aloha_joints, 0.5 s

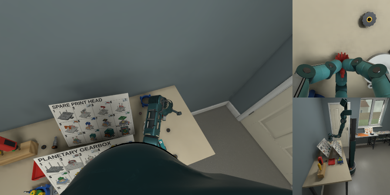R joints 23 15 85 -31 -74 -128, 457 -217 64, 0 0 -100, -29 96 0, 3, tips 0 -8 152, 9 5 152, -9 5 152. Torso joints 822. Base. Camera 100 -17 856, 55 -13 -82, -23 -97 0
[0.396, 0.261, 1.477, -0.541, -1.290, -2.230, 0.02, 0.000, -0.008, 0.152, 0.009, 0.005, 0.152, -0.009, 0.005, 0.152, 0.822, 0.000, 0.000, 0.000]

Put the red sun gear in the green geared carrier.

[0.314, 0.153, 1.949, -0.429, -1.546, -2.427, 0.00, 0.000, -0.001, 0.148, -0.001, 0.000, 0.146, 0.001, 0.000, 0.146, 0.822, 0.000, 0.000, 0.000]
